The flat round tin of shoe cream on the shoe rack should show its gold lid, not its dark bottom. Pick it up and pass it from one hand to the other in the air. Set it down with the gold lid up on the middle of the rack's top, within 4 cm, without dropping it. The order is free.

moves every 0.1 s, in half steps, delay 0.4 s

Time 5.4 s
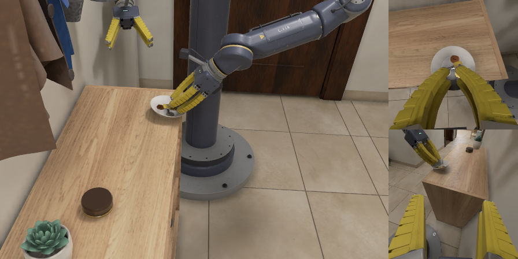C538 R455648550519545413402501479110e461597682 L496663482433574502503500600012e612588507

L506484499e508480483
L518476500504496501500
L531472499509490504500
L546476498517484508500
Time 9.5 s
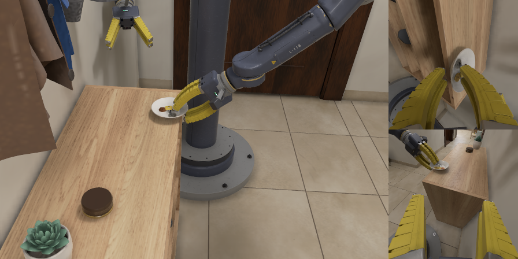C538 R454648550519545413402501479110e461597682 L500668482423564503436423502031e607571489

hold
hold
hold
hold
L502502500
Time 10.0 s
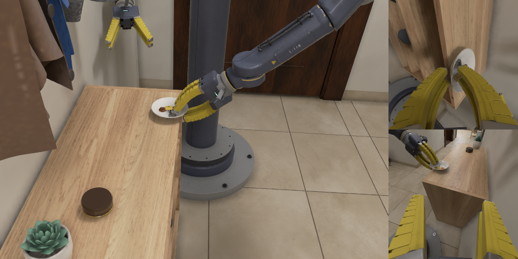C538 R454648550519545413402501479110e461597682 L500668482423564503436423502009e607571489

hold
hold
L502496500500500502500
L502490500499500506500
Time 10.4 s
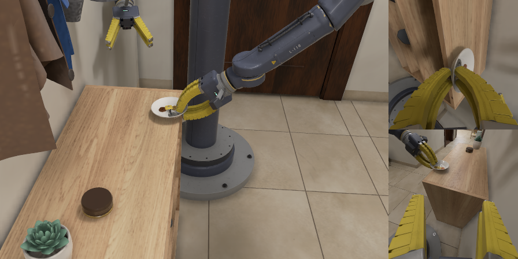C538 R454648550519545413402501479110e461597682 L500668482423564503436423502004e608571490

L500480500500500508500
L498472500500500510500
L498468500500500510500
L500468500500500510500
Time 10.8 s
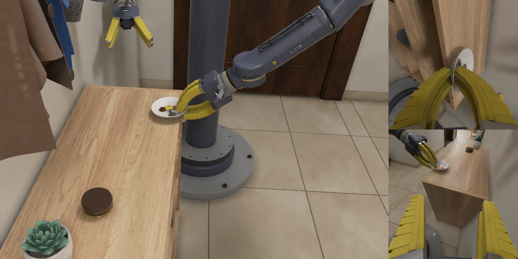C538 R455648550519545413402501479110e461597682 L500667482422562503438422503004e610572491

L499474496501498506500
L497482493502492502500
L490484479500486500500
L487482464500480502500
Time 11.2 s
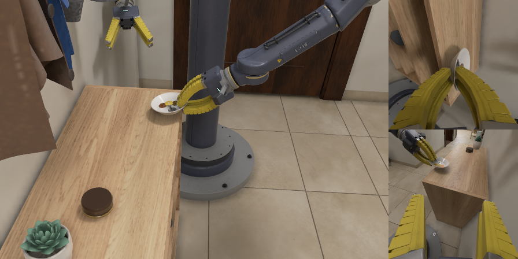C538 R454648550519545413402501479110e461597682 L500661482418557503443418502003e614573494

L481482447500474502500
L479484436500472500500
L476486429500472500500
L477488427500472500500
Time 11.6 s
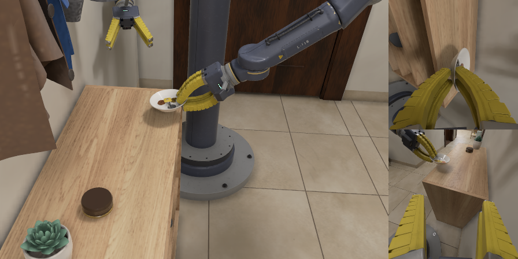C538 R455649550519545413402501479110e461597682 L499658478418556495444417497003e614571493

L477490427500472500500
L474492429500472500500
L476494429498470500500
L477492427498470500500
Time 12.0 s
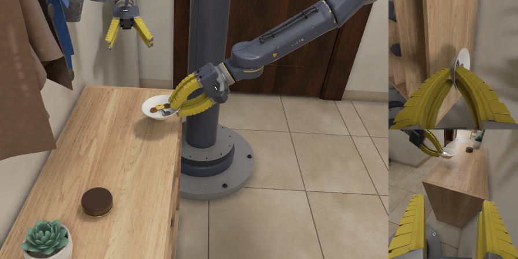C538 R455648550519545413402501479110e461597682 L494655462421556477446417484003e609570490

L477494427500472500500
L475494427500472500500e457512499
L476496429498472500500e456520505
L478496430498472500500
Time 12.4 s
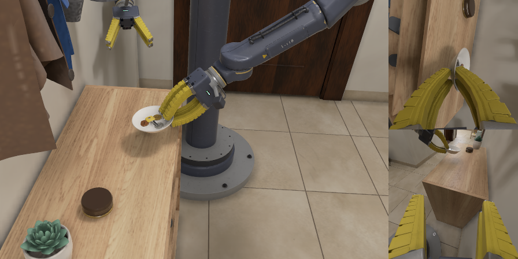C538 R455648550519545413402501479110e461597682 L489653447427557462450417474003e601570487

L478496430500472502500e449520507
L478496432500470502500e447520509
L480498440500470500500e445518509
L482496449498472500500e448520511
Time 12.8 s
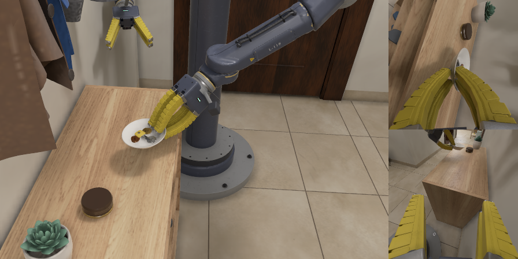C538 R455649550519545413402501479110e461597682 L484653432436556448456417465003e592573487

L487496458498474500500e455526517
L491498467498476500500e462528523
L494500478500482500500e471524520
L497500487500490500500e483518515
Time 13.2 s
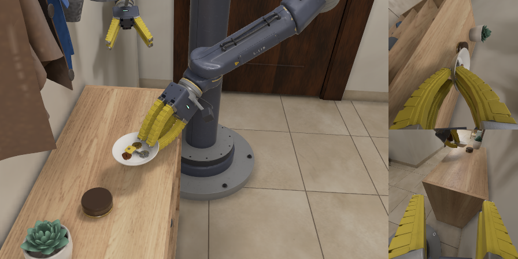C538 R454649550519545413402501479110e461597682 L480652421446556438463417457003e581576488

hold
L500500498498498500500
hold
hold
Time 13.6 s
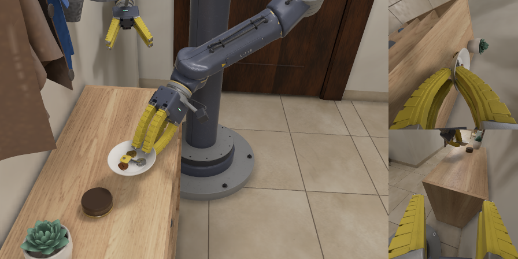C538 R455648550519545413402501479110e461597682 L479652416455557431469418452003e575580491

L492498490499496504500
L484498480496492507500e471520520
L472498467496490511500e448532534
L469500456493488513500e429534542
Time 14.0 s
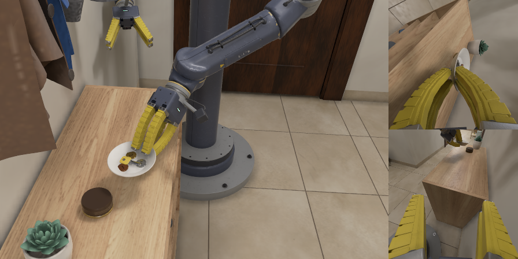C538 R454648550519545413402501479110e461597682 L479652416455557431469418453003e574581492

L469502454494486511500e415526541
L472506461496488507500e412516536
L478510469498488508500e416504531
L483514476503490507500e417494523
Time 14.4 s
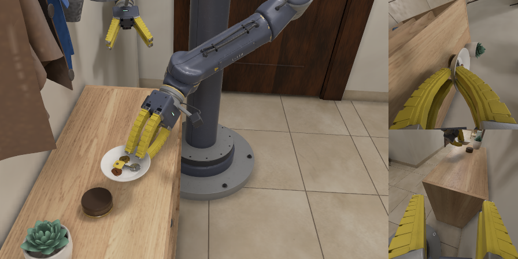C538 R455649550519545413402501479110e461597682 L473652407456551426479414453003e564586497

L487520485507490508500e425486516
L490522490512490509500e431478508
L495522495516488510500e445472498
L497518497521488509500e455468492
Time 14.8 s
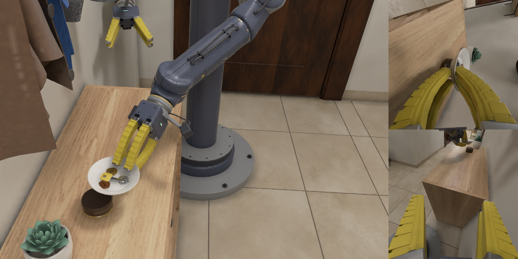C538 R455649550519545413402501479110e461597682 L469654401459549423486413452003e547587503

L500514500515492505500
L495508503507498504500
L491506514e495512515
L491502525502500500500e508540537
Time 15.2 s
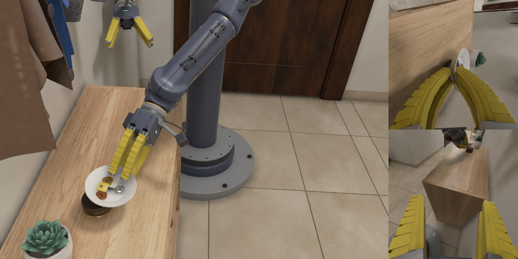C538 R455648550519545413402501479110e461597682 L468659400462556427497420440003e535581503

L489500541e525564556
L491500551
L487500561
L486502556
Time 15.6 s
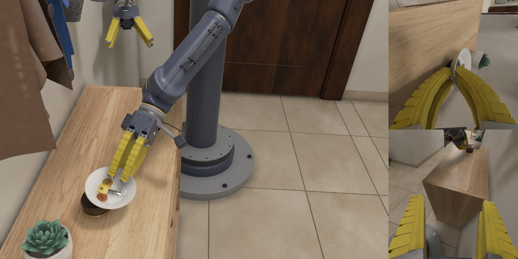C538 R454648550519545413402501479110e461597682 L466660403461557428498421439004e533583506

L487502542
L490500527500500500500
L497492514498500498500
L500482508497504495500
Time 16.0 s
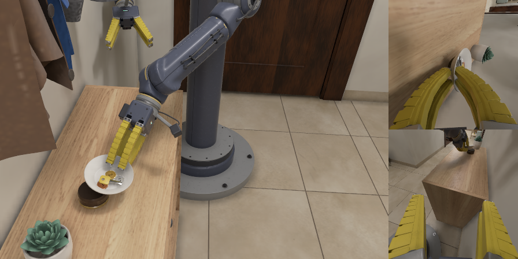C538 R455648550519545413402501479110e461597682 L463660415462557427498421439004e539595518

L508470512494508490500
L516466522490512488500
L523472538487512485500e563532522
L531480548487512483500
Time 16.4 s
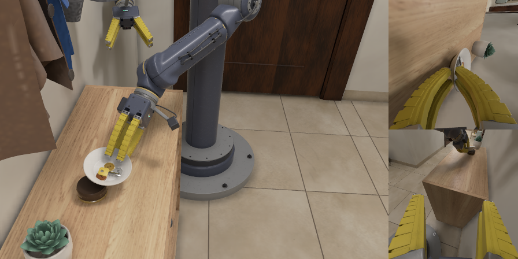C538 R454649550519545413402501479110e461597682 L462658418462557427496420440003e540598521

L534488550487512485500
L531494548490510488500
L523500536493506492500
L515498524
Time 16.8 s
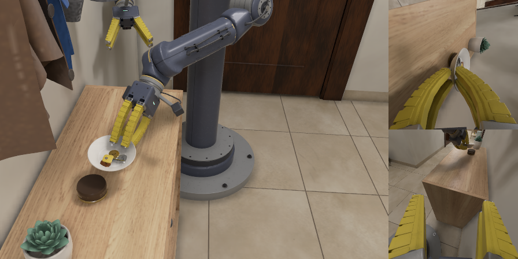C538 R454648550519545413402501479110e461597682 L467652425463556426483417446003e552604525

hold
L503500503
hold
hold
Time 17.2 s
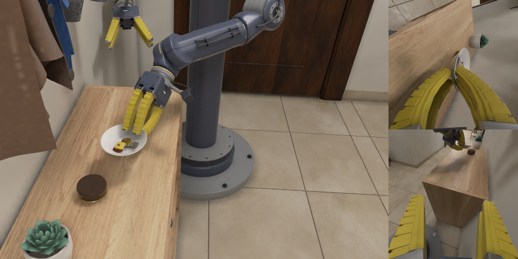C538 R454649550519545413402501479110e461597682 L472652433462555425475416451003e560609531

L491498484
L479498467502500502500
L466498441503498503500
L456498429504498501500e434452439
L455498425504498501500e426444435
